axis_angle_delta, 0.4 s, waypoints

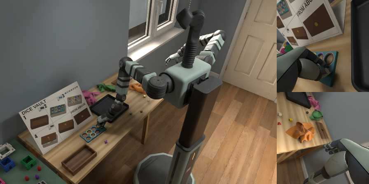R 438 -408 212, 0 2 -100, 73 68 2, 81, tips 13 -10 103, 18 89 104, 3 90 105, -11 90 102. L 383 357 24, 1 0 -100, -54 -84 -1, 0, tips 12 -33 104, 14 -45 105, 5 -36 62, -8 -34 55. Base. Camera -529 970 1194, 55 -57 -62, -67 -73 8

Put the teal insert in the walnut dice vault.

right position: 0.0 0.0 0.0
left position: 0.0 0.1 1.2; gripper: 0.8; thumb: 0.0 0.8 0.0; index: -0.1 -0.9 0.0; middle: 0.0 0.0 0.0; ring: 0.0 0.0 0.0
base: 0.0 0.0 0.0
